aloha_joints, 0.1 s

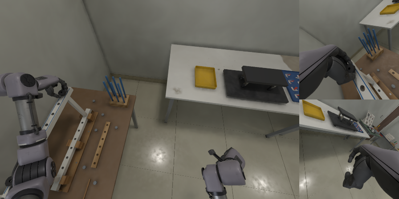R joints -29 6 131 -29 -86 66, 261 -379 205, 0 0 -100, 42 -91 0, 17, tips 15 24 109, 23 69 110, 5 44 74, -11 40 66, -27 37 60. L joints 41 23 81 37 -89 -23, 637 394 363, 0 0 -100, -91 41 0, 24, tips 15 -26 124, 22 -66 125, 5 -65 125, -12 -43 55, -28 -41 51. Torso joints 546. Base. Head -6 60. Camera 226 -7 923, 50 -6 -87, -11 -99 0
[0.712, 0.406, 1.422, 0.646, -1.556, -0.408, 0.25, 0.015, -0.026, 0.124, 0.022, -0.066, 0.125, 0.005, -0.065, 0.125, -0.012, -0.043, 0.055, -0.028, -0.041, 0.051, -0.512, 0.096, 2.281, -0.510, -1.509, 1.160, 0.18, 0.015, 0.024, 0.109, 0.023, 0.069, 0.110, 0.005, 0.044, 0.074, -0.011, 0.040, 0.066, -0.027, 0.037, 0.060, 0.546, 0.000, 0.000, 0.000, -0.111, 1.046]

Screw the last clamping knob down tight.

[0.859, 0.439, 1.172, 0.884, -1.677, -0.888, 0.10, 0.016, -0.041, 0.120, 0.021, -0.059, 0.123, 0.005, -0.058, 0.122, -0.012, -0.043, 0.055, -0.027, -0.040, 0.051, -0.510, 0.096, 2.279, -0.512, -1.510, 1.159, 0.18, 0.015, 0.024, 0.109, 0.023, 0.068, 0.110, 0.005, 0.044, 0.074, -0.011, 0.040, 0.066, -0.027, 0.037, 0.060, 0.546, 0.000, 0.000, 0.000, -0.111, 1.046]
